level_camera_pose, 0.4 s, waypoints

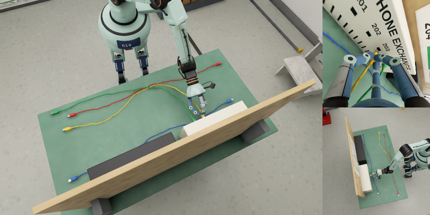R 246 932 406, 32 46 -83, -71 -45 -53, 4, tips 0 -14 146, 2 1 144, -12 7 146. Base. Camera 1018, 4 91 42, 100 -4 0
R561733351532546417429455447004t500500500i500500500m500500500 B500500500

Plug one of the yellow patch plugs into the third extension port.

R563733349532545417428455447000t499516491i492494495m517485487
